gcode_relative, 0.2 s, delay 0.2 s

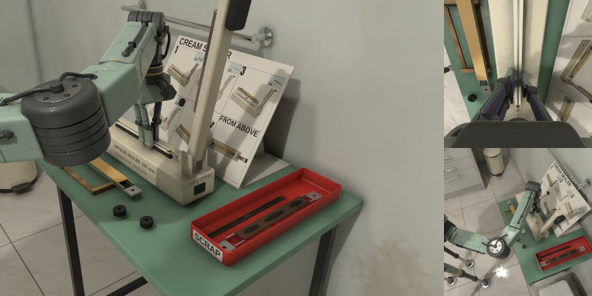R 716 -231 91, 0 0 -100, 92 -39 0, 12. Base. Camera 11 -690 477, 83 33 -44, 39 -92 5

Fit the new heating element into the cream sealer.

G91 G1 X-0.1 Y-0.2 Z-2.0 A0.0 B0.0 C0.0 S0.2
